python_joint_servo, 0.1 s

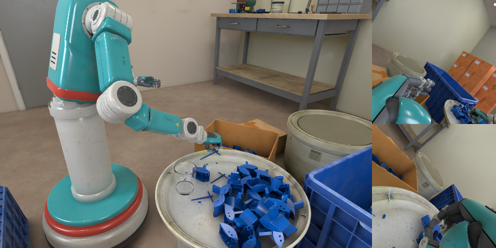R joints -11 38 5 89 12 -10 33, 319 -333 382, 29 -5 -95, 94 -19 30, 0, tips 12 25 73, 12 34 73, 4 29 45, -6 27 40, -14 27 36. L joints 37 53 -58 82 -3 52 133, 337 94 516, -29 -96 2, -96 29 -2, 63, tips 10 8 81, 14 -69 82, 3 -70 83, -8 -70 80, -19 -69 68. Torso joints 15. Camera -160 -778 794, 56 70 -44, 78 -62 0
right.servo_j([-0.186, 0.669, 0.092, 1.557, 0.204, -0.169, 0.570])
right.gripper.move(0.000)
right.move_thumb(0.012, 0.025, 0.073)
right.move_index(0.012, 0.034, 0.073)
right.move_middle(0.004, 0.029, 0.045)
right.move_ring(-0.006, 0.027, 0.040)
right.move_little(-0.014, 0.027, 0.036)
left.servo_j([0.649, 0.924, -1.018, 1.439, -0.054, 0.916, 2.322])
left.gripper.move(0.063)
left.move_thumb(0.010, 0.008, 0.081)
left.move_index(0.014, -0.069, 0.082)
left.move_middle(0.003, -0.070, 0.083)
left.move_ring(-0.008, -0.070, 0.080)
left.move_little(-0.019, -0.069, 0.068)
torso.move(0.015)

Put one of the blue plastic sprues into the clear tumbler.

right.servo_j([-0.281, 0.567, 0.208, 1.580, 0.181, 0.011, 0.570])
right.move_thumb(0.012, 0.029, 0.071)
right.move_index(0.013, 0.031, 0.071)
right.move_little(-0.013, 0.027, 0.036)
